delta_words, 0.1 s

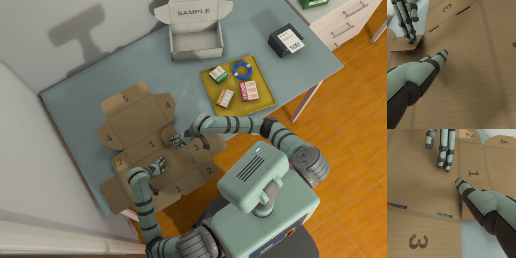R -49 1439 463, 18 98 -1, -98 18 4, 24, tips 47 87 62, 22 120 83, 4 128 87. L -203 1468 318, -9 98 -17, -42 -19 -89, 25, tips 46 -87 63, 23 -120 81, 4 -130 84. Base. Camera 2256, -2 94 34, 100 2 0

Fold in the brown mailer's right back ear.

R left 14 down 11 cw 1 tipright 2 open 1t501500501i500501498m501503496 L left 3 down 10 near 4 tipnear 4 tipleft 1 close 15t500500500i500499500m500530522 B500500500
